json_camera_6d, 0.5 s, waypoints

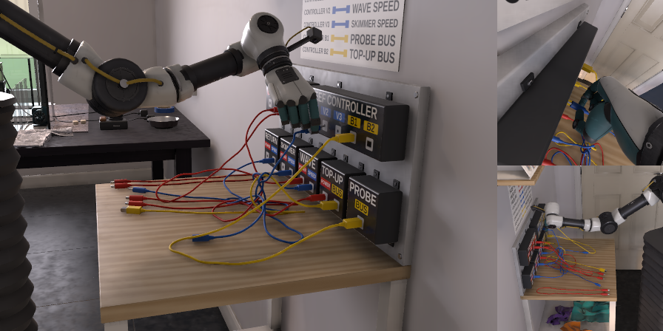R 117 -60 970, 25 92 32, 26 25 -93, 0, tips 17 36 106, 18 56 108, 7 45 63, -11 43 56, -22 42 51. Base. Camera 373, 1 -97 -26
{"arm": {"position": [0.117, -0.060, 0.970], "rotation": [0.932, -0.314, 0.180, 0.264, 0.252, -0.931], "gripper": 0.000, "thumb": [0.017, 0.036, 0.106], "index": [0.018, 0.056, 0.108], "middle": [0.007, 0.045, 0.063], "ring": [-0.011, 0.043, 0.056], "little": [-0.022, 0.042, 0.051]}, "base": [0.000, 0.000, 0.000]}

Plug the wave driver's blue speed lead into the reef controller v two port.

{"arm": {"position": [0.121, -0.067, 0.969], "rotation": [0.899, -0.415, 0.142, 0.264, 0.253, -0.931], "gripper": 0.000, "thumb": [0.021, 0.060, 0.090], "index": [0.025, 0.032, 0.089], "middle": [0.007, 0.045, 0.063], "ring": [-0.011, 0.043, 0.055], "little": [-0.022, 0.041, 0.051]}, "base": [0.000, 0.000, 0.000]}
